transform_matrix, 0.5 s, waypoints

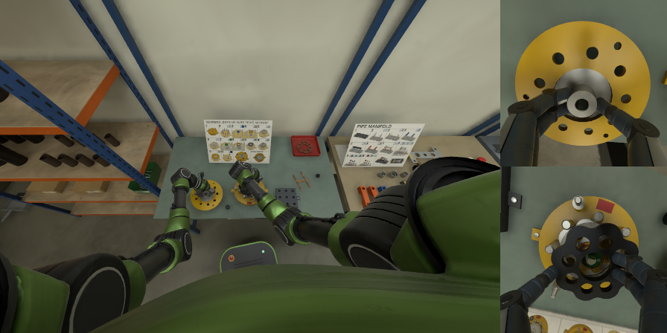R 493 -93 904, -1 2 -100, -21 98 2, 71, tips 0 -42 144, 12 46 146, -12 46 146. L 497 181 876, 0 0 -100, -17 -98 0, 30, tips 0 23 145, 12 -24 146, -12 -23 146. Base. Head -11 60. Camera 100 -12 1827, 49 -9 -87, -19 -98 0
right matrix: -0.977 -0.211 -0.008 0.493 -0.211 0.977 0.022 -0.093 0.003 0.023 -1.000 0.904; gripper: 0.071; thumb: 0.000 -0.042 0.144; index: 0.012 0.046 0.146; middle: -0.012 0.046 0.146
left matrix: 0.985 -0.173 0.000 0.497 -0.173 -0.985 0.003 0.181 0.000 -0.003 -1.000 0.876; gripper: 0.030; thumb: 0.000 0.023 0.145; index: 0.012 -0.024 0.146; middle: -0.012 -0.023 0.146
base: 0.000 0.000 0.000
head: -0.186 1.050

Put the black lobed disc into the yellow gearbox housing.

right matrix: -0.977 -0.211 -0.007 0.492 -0.211 0.977 0.024 -0.093 0.002 0.025 -1.000 0.874; gripper: 0.057; thumb: 0.000 -0.004 0.133; index: 0.012 0.012 0.140; middle: -0.012 0.012 0.140
left matrix: 0.985 -0.172 0.001 0.497 -0.172 -0.985 0.002 0.181 0.000 -0.002 -1.000 0.877; gripper: 0.015; thumb: 0.000 -0.009 0.129; index: 0.012 0.005 0.133; middle: -0.012 0.005 0.134
